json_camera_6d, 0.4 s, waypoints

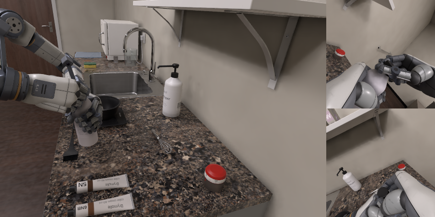R -217 -41 531, 9 8 99, 99 14 -10, 0, tips 23 44 121, 17 56 122, 6 47 61, -9 40 60, -21 40 54. L -223 29 507, -14 58 -80, -99 -4 15, 9, tips 14 -38 119, 17 -58 121, 4 -65 122, -12 -69 122, -31 -71 109. Camera 1378, 7 -90 -44
{"right": {"position": [-0.217, -0.041, 0.531], "rotation": [0.144, -0.987, 0.066, 0.985, 0.137, -0.103], "gripper": 0.000, "thumb": [0.023, 0.044, 0.121], "index": [0.017, 0.056, 0.122], "middle": [0.006, 0.047, 0.061], "ring": [-0.009, 0.040, 0.060], "little": [-0.021, 0.040, 0.054]}, "left": {"position": [-0.223, 0.029, 0.507], "rotation": [-0.056, -0.812, -0.580, -0.988, -0.039, 0.150], "gripper": 0.009, "thumb": [0.014, -0.038, 0.119], "index": [0.017, -0.058, 0.121], "middle": [0.004, -0.065, 0.122], "ring": [-0.012, -0.069, 0.122], "little": [-0.031, -0.071, 0.109]}}

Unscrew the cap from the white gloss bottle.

{"right": {"position": [-0.221, -0.044, 0.530], "rotation": [0.007, -0.998, 0.061, 0.989, 0.016, 0.147], "gripper": 0.000, "thumb": [0.024, 0.085, 0.088], "index": [0.028, 0.011, 0.087], "middle": [0.006, 0.045, 0.062], "ring": [-0.009, 0.041, 0.057], "little": [-0.021, 0.041, 0.052]}, "left": {"position": [-0.231, 0.027, 0.510], "rotation": [-0.096, -0.832, -0.547, -0.903, -0.159, 0.399], "gripper": 0.000, "thumb": [0.020, -0.076, 0.096], "index": [0.020, -0.035, 0.111], "middle": [0.004, -0.065, 0.121], "ring": [-0.012, -0.069, 0.122], "little": [-0.028, -0.072, 0.109]}}
